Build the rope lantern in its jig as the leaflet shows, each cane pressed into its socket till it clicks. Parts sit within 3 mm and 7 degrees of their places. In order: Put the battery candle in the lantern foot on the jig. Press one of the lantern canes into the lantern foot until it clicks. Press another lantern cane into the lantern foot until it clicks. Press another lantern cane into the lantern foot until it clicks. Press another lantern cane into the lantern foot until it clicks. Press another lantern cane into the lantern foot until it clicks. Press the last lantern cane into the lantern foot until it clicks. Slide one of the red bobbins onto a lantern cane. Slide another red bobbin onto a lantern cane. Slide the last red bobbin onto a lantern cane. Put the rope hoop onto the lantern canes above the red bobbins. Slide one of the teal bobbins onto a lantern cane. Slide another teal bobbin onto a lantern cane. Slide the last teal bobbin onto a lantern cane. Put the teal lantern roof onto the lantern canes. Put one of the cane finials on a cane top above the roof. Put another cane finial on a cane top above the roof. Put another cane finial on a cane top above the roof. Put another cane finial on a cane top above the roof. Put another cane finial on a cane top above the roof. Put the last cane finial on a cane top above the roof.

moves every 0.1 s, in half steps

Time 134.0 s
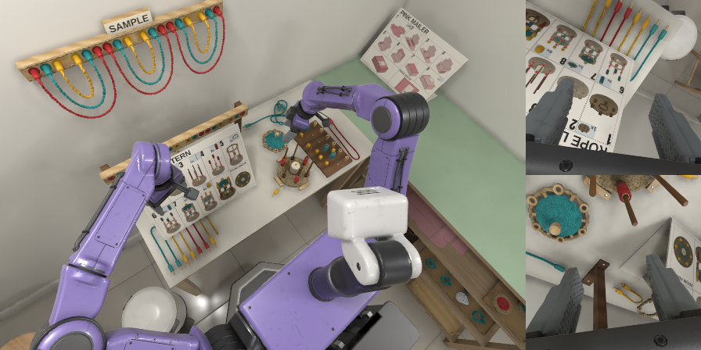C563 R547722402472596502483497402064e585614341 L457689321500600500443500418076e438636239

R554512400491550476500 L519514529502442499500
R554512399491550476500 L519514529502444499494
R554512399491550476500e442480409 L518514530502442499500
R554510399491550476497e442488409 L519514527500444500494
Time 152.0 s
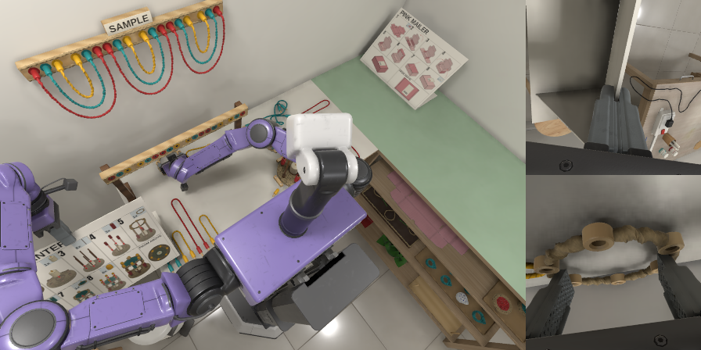C563 R431770395460572557418500443084e521684376 L392701294525589462550455426003e420645242

R565454424e516428526
R589464418e519426527
R610480429e527434533
R628496448e533444537
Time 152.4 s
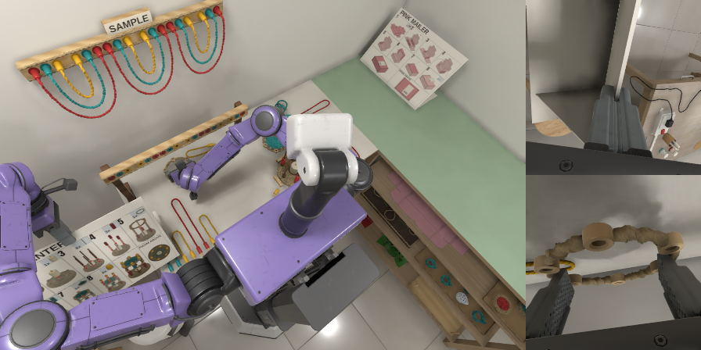C563 R443765384460572557418500442084e524674380 L392701294525589463550455426003e420645242

R640506464e539456541
R647512475
R649516480
R649516480
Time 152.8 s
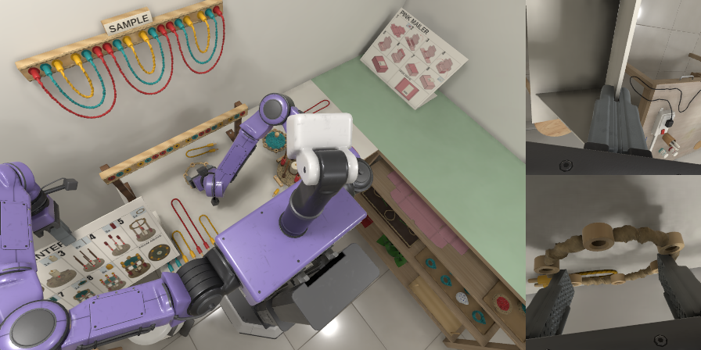C563 R464766380460572557418500442084e530667386 L392701294525589462550455426003e421645242

R643516483
R632516482
R606512488e528500524
R580510491e526510524
